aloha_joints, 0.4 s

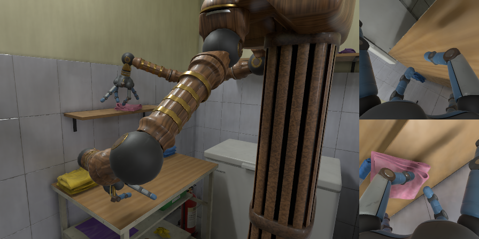R joints 9 76 -59 62 51 -97 42, 914 -22 456, 27 0 -96, 96 0 27, 36, tips 0 -28 179, 144 0 159, 0 28 179, -146 0 157. L joints 94 56 -117 103 96 -64 -84, 474 286 110, 0 -71 -71, 0 71 -71, 40, tips 0 29 179, 145 0 159, 0 -30 179, -146 0 158. Torso joints 524. Base. Camera -211 897 592, 56 -81 -17, -82 -58 3
[1.641, 0.985, -2.042, 1.799, 1.683, -1.115, -1.474, 0.21, 0.000, 0.029, 0.179, 0.145, 0.000, 0.159, 0.000, -0.030, 0.179, -0.146, 0.000, 0.158, 0.161, 1.331, -1.036, 1.080, 0.892, -1.689, 0.725, 0.19, 0.000, -0.028, 0.179, 0.144, 0.000, 0.159, 0.000, 0.028, 0.179, -0.146, 0.000, 0.157, 0.524, 0.000, 0.000, 0.000]

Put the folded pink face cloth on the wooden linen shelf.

[1.640, 0.985, -2.042, 1.798, 1.683, -1.115, -1.473, 0.21, 0.000, 0.029, 0.179, 0.146, 0.000, 0.158, 0.000, -0.031, 0.178, -0.146, 0.000, 0.157, 0.210, 1.313, -1.043, 1.219, 0.841, -1.686, 0.781, 0.19, 0.000, -0.028, 0.179, 0.147, 0.000, 0.157, 0.000, 0.029, 0.178, -0.146, 0.000, 0.157, 0.524, 0.000, 0.000, 0.000]
